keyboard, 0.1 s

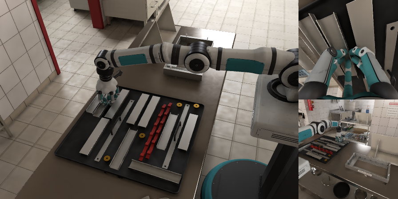R -243 911 953, -8 100 2, -4 2 -100, 20, tips 0 -18 147, 17 -6 147, 10 15 147, -11 15 147, -17 -6 147. Base. Camera 933, -3 69 72, 100 4 0

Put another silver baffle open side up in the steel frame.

> a1 f1
